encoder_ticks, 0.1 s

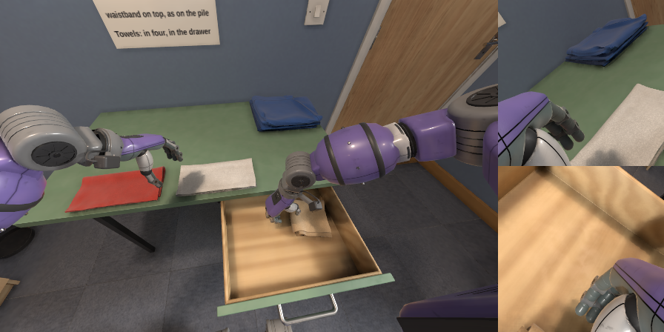R joints -60 137 54 112 -104 49 163, 399 -174 721, 0 -49 -87, 1 87 -49, 50, tips 15 14 124, 21 79 125, 4 80 126, -12 80 122. L joints 76 59 -44 125 62 -68 32, 490 154 912, 0 -14 -99, -90 43 -6, 72, tips 15 -3 124, 21 -90 125, 4 -90 125, -13 -90 122. Torso joints 368. Base. Head -9 49. Camera 182 -12 1245, 65 -10 -75, -15 -99 0
1364,3611,2657,3317,868,2605,3904,50,15,14,124,21,79,125,4,80,126,-12,80,122,2916,2722,1551,3466,2749,1277,2409,72,15,-3,124,21,-90,125,4,-90,125,-13,-90,122,368,0,0,2048,1949,2603

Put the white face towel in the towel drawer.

1371,3576,2668,3336,890,2572,3883,50,15,14,124,21,79,125,4,80,126,-12,80,122,2941,2687,1534,3425,2795,1277,2305,72,15,-3,124,21,-91,125,4,-90,125,-13,-91,122,368,0,0,2048,1949,2603
